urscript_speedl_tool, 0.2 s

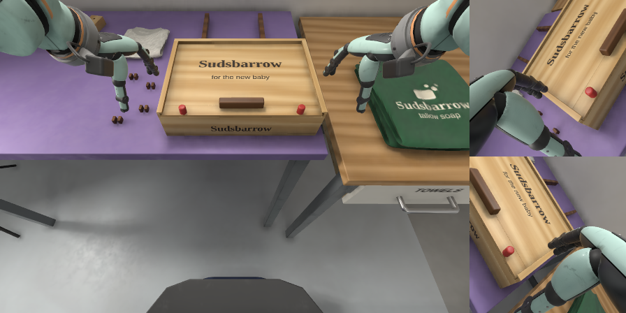R 197 267 306, 0 100 0, -33 0 94, 81, tips 12 -10 103, 18 90 104, 3 90 105. L -172 268 309, 0 100 0, -31 0 -95, 81, tips 12 10 103, 18 -89 104, 4 -89 105. Base. Head 0 45. Camera 436, 0 86 52, 100 0 0

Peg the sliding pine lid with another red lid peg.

speedl(in_tool([-0.058, -0.062, -0.056, 0.03, 0.00, -0.08]), a=5) # right
rq_move(0) # right
set_thumb([0.000, 0.000, 0.000]) # right
set_index([0.000, 0.000, 0.000]) # right
set_middle([0.000, 0.000, 0.000]) # right
speedl(in_tool([-0.069, 0.057, -0.058, -0.03, 0.01, 0.16]), a=5) # left
rq_move(0) # left
set_thumb([0.000, 0.000, 0.000]) # left
set_index([0.000, 0.000, 0.000]) # left
set_middle([0.000, 0.000, 0.000]) # left
set_base([0.000, 0.000, 0.00])
set_head([0.00, 0.00])
